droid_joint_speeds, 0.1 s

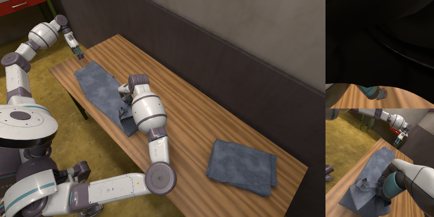R joints 138 27 -83 104 117 -71 -27, 614 103 220, 2 -10 -99, -23 97 -10, 1, tips 21 45 153, 28 68 155, 5 66 155. L joints -11 88 56 61 122 -106 -100, 491 828 108, 1 0 -100, -23 97 0, 68, tips 22 -14 153, 30 -102 155, 6 -103 155. Torso joints 278. Base. Camera 425 -530 1102, 32 46 -83, 85 -53 3

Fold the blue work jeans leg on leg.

[0.06, -0.40, -0.12, -0.12, -0.16, 0.03, 0.26, 1.00, 0.000, 0.000, 0.000, 0.000, 0.000, 0.000, 0.000, 0.000, 0.000, -0.01, 0.00, -0.01, 0.00, 0.01, 0.01, -0.01, 0.42, 0.000, 0.000, 0.000, 0.000, 0.000, 0.000, 0.000, 0.000, 0.000, 0.006, 0.000, 0.000, 0.00]
